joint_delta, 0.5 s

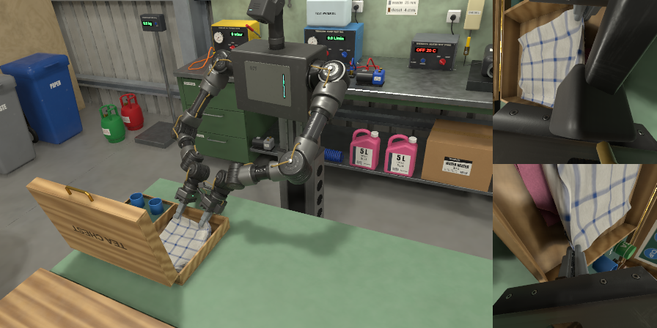R joints 30 28 -61 96 -7 -79 -32, 565 -206 53, 59 -20 -78, 80 22 55, 3. L joints 53 5 -91 78 -31 -50 31, 549 -81 52, 52 -31 -80, -84 1 -54, 4. Torso joints 884. Base. Camera 1428 887 1102, -66 -53 -52, -58 81 -9

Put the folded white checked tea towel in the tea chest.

R499501501500500501500497 L500500501500498499501496 B500500500
